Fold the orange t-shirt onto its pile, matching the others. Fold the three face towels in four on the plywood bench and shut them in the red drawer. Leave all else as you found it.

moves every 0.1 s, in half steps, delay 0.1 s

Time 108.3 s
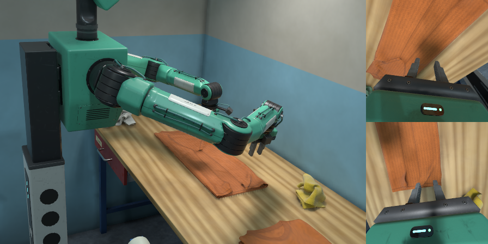C522 R588687640486596526589500546033e548628545 L538686668496600508441504419039e473630731

R494474520509500505500 L483476437502536505495
R492474520511500506500 L481476436502536505500
R493472519509500505500e504494509 L483474437502536505500e528480460
R492472520509500505500e503492511 L483474437502536505500e528480458
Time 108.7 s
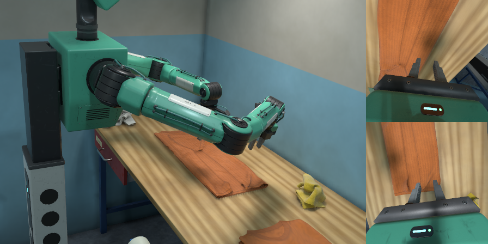C522 R588681645483593533589500546033e549628546 L535681654494599510422502437034e479627722

R494474520509500505500 L483476442502532505500e527482458
R495484513 L489486465501520503500
R497492505 L495494488499508502497
hold
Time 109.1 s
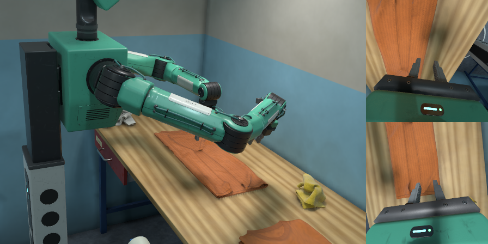C522 R587677648480591537588500547033e549627547 L533677644493599513411500454034e485623715

hold
hold
hold
B500499500
B503491500
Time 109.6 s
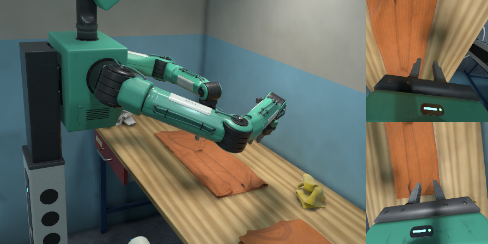C522 R587677648480591537589500547033e549627547 L533677644493599512411499454031e485623715

B509477501
B514463502
R506504492502500501500 B516456501
B515459501
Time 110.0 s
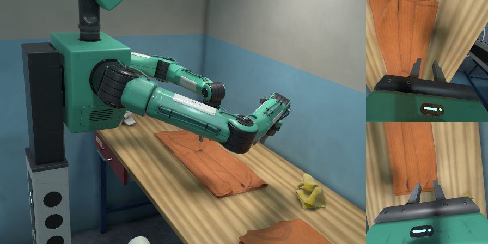C522 R593677643481591537588500547033e556627541 L539677640493599512411500453031e491623709

R496496498 B511471501
B504487500
hold
hold
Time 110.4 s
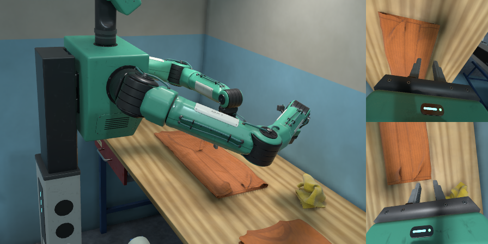C522 R605678632480590538588500547033e566627532 L551678628492599513412499453031e501623700

hold
hold
hold
hold
